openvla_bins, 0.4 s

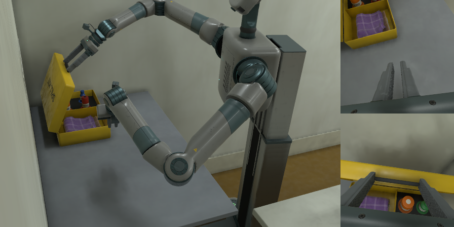R -497 -236 1829, -74 67 5, -37 -47 80, 100. L -241 44 1572, -18 38 91, 97 -9 23, 16. Base. Camera 1045, 4 -87 -49

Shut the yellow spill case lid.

157 139 148 122 120 140 189 128 128 128 128 128 128 31 128 128 128
